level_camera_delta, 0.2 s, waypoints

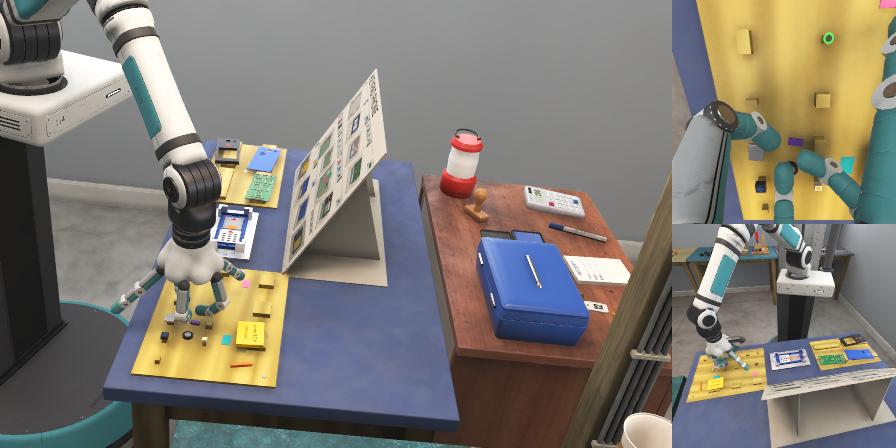R -162 763 954, -2 100 5, 55 5 -83, 23, tips 0 -19 131, 112 -36 130, 12 16 132, -12 16 132, -112 -37 130. Base. Camera 786, 6 51 86, 99 -12 0

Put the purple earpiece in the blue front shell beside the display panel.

R503500498500531500493t500503500i501500499m498497500r503497500l499499499 B500500500
